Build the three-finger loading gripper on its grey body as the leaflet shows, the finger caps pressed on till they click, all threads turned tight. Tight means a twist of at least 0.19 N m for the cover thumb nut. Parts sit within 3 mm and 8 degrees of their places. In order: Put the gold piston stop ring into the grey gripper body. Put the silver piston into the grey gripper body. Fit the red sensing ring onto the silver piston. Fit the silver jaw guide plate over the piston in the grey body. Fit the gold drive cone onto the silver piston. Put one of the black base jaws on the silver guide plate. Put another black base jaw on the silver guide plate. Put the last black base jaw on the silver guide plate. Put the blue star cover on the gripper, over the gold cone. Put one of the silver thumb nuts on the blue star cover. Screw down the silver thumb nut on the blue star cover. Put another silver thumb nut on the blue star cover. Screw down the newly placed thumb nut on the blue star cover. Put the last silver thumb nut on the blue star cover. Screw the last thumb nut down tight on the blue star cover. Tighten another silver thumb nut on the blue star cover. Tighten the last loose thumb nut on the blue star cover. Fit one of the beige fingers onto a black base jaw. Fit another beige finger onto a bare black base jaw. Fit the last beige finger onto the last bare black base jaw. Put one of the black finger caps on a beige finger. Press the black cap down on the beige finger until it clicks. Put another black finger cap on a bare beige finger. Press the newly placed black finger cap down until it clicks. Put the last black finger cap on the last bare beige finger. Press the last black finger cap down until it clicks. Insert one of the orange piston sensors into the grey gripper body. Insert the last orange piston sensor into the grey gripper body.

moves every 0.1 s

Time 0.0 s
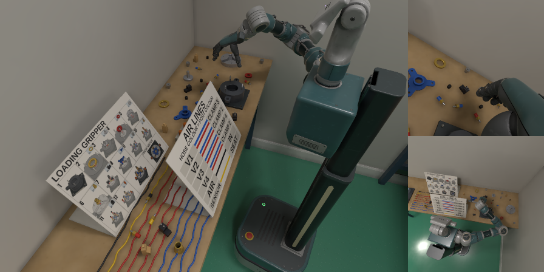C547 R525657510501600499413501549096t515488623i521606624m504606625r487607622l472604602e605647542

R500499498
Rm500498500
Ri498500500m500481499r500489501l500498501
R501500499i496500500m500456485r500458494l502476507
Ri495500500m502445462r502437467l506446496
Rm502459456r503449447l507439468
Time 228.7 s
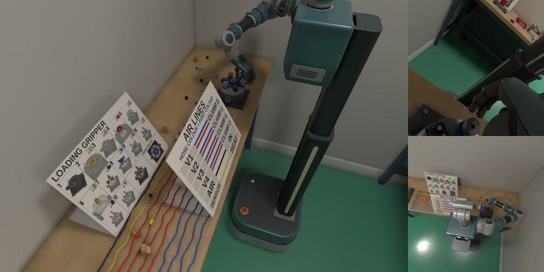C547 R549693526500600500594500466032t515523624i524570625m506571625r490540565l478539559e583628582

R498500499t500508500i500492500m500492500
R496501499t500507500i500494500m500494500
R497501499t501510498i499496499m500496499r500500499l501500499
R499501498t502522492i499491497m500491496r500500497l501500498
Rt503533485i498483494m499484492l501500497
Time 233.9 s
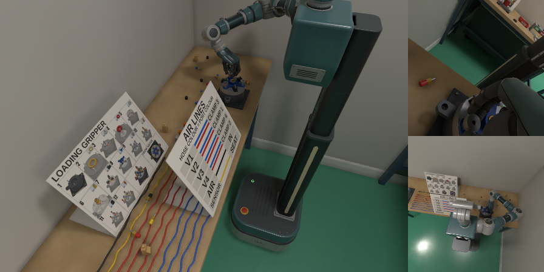C547 R534694542500600500594500465020t515529625i524565626m506565626r490540566l479539560e579627581

R500501499500500501500t503528489i498487495m499487494r500500497l500500497
R500501499t504535484i497481493m499482492
Rt503533485r500500497l501500498
Rt503533484i497481493r500500497l501501498
Rl501501498
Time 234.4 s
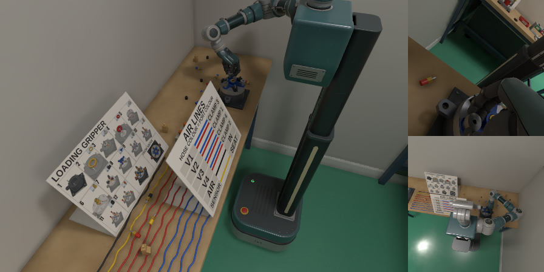C547 R534694542500600500594500465016t516533623i525564625m505564624r490540561l479540555e579627581

R501501498500502500500m500483493r500500497l500500498
R501501498500512500500l500500498
R501500499500522500500
R502500499500527500500r500501498l500501498
R502500498500528500500
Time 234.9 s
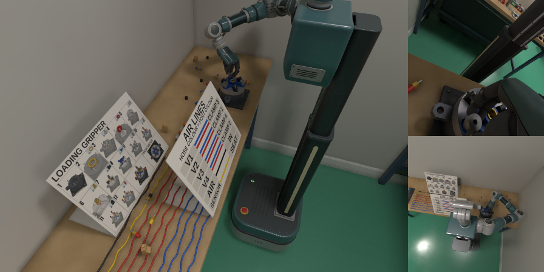C547 R534694543500600500577500437015t511533623i525562624m505564625r490541558l479540552e584627582

R501500498500528501500t507529487i496485495m500484493r500501498l500501498
R501500498499528501500t510533484i496484494m500482491
R501500498499528501500r499501499l500501499
R500500498500527501500t513533484
R500500498500521501500r499502499
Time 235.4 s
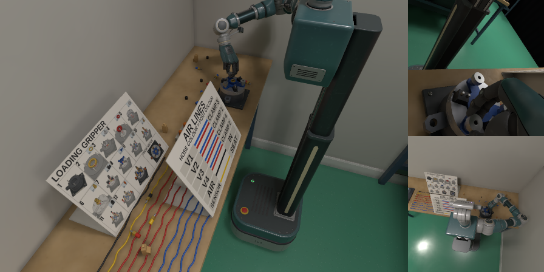C547 R535694543500600500538500407014t507534622i525561624m507565625r490542556l478542551e595624585

R500500498500514500500t516533484m498481491e511491503
R500500498500510500500
R499500498500509501500
R500500498500510501500t518533484
R500499498500510501500
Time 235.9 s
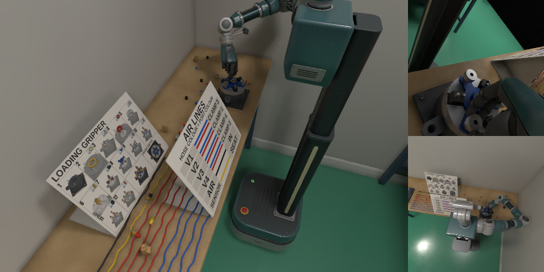C547 R535694543500600500520500402013t507534622i525561624m504564624r490543556l478542551e600621586

R500499498500510500500
R500500498500510500500t519533484i496484494
R500500498500510501500
R501499499500498500500t520533483i495484493m501483492
hold
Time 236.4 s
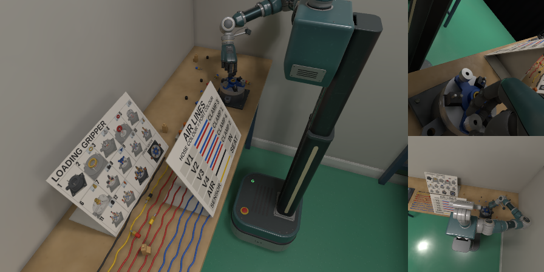C547 R534694543500600499513499401013t508534622i525561624m504563624r490543556l478542551e602620586

Rt521533483i495483493
hold
R501500498
Rt514523491i497488495m501489495
R501499498t503506499i499497499m500497499
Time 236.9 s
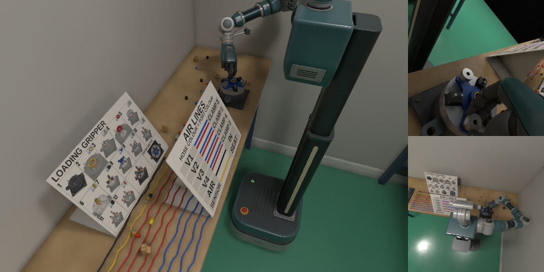C547 R534694543500600499514499401014t510533623i525562625m504563624r490543556l478542551e602620586

R501498498t499500500i500501500m500501500
R501497499t499499500m500501500
R501497499t501499499i500502500m500502500
Rt501498500i500502500m500502500
R500495498500498500500t503492500i499507500m500506500r500499502l500499501
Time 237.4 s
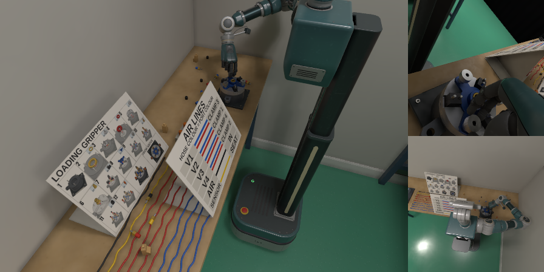C547 R535693543500600499513499401021t508530623i525565625m504567625r490543556l478542551e602620586

R499486494500493500500t505492501m501507500r501497503l501497503
R496482488501485500500t505494501i499503500m501505500r500499505l500499504
R493488479501472500500t504498501m502500501r500499503l500499503
R491496473501462500500t502500501r500501505l500501504
R490500470501457499500m501498500r500499505l501499504e448518488
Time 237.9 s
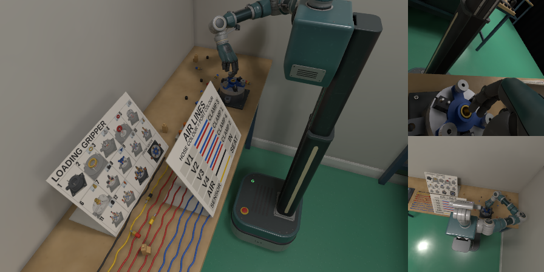C547 R531688533500600500557500418033t514523624i524570625m506571626r490541562l478540556e589625584

R490501470500457499500r500499505l501499504e447513485
R490501471500460500500i500501501r500500502
R492504476501466500500r500500501
R496512484501478500500
R499516492500489500500
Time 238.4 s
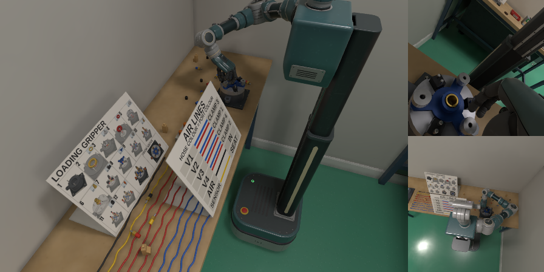C547 R527691522500600500593500464032t514523625i524571626m506570625r490540566l479539559e566631575

R501511497
hold
R500500499
hold
Rt501505500i500494500m500497501
R499499499t501511500i500489500m500491501
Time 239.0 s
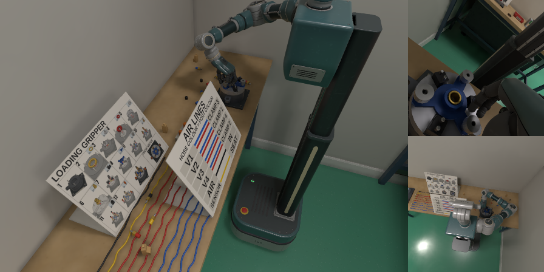C547 R527693522500600500594500466031t515524625i524570626m506570625r490540566l479539559e565633574

R498500500t500508500i500493500m500489500
Ri500493499m500494499
R499501499t501509497i498492497m500494497
R499502499t502523491i497485495m499488494r500500497l500501498
Rt504533485i496481493m499483492l501500497
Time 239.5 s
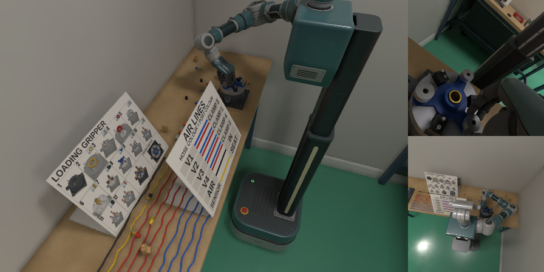C547 R527694522500600500594500466018t515531624i524564626m507564626r490540565l479539559e565633574

R499501499t504534484i496479492m499482491r500500497l501500497
Rt504535483i496478491m499481491r500500497l501501498
Rr500500497l501500498
R500501499501504501500t503533484r500500497l500500498
R500501499500514501500t503532485i497479492m500482492r500500497l500500498
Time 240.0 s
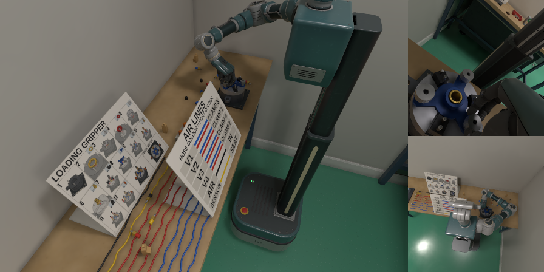C547 R526694522500600501593500464016t515533624i523564626m505564625r490540561l479539555e565633574

R500501499500523501500t503530486m500483492l500500498
R500501499500528500500t504529487i497480493r500501497l500501498
R500501499500529500500t506528488i497481493m500484493l500501498
R500501498500529501500i497483494
R500501498500529501500t509527489r499501499l500501499
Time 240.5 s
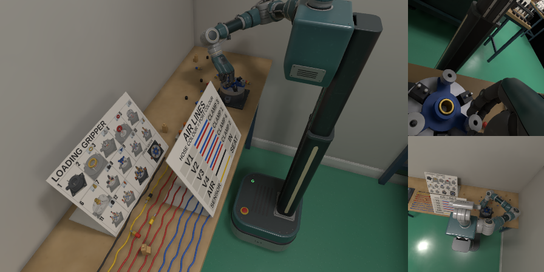C547 R527694522501600501562500422015t510532623i524562625m506564625r490541557l479541552e576633578

R500501499500529501500t510526489i497485494m500484493
R499500499500526501500m500485493r500501499e523492509
R499500499500519501500t511526490r500502499
R499500499500514501500t513527489
R499500499500511501500
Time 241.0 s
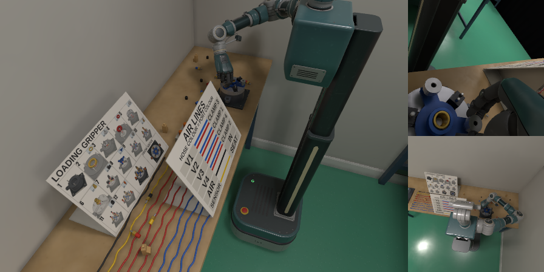C547 R527694522501600500531500405015t509532623i524560625m507565625r490543556l478541551e585630581

R499500499500511501500
R499500499500511501500t515528489m498483493
R499500499501510501500
R500500499500500500500
Rt516528488i497486495
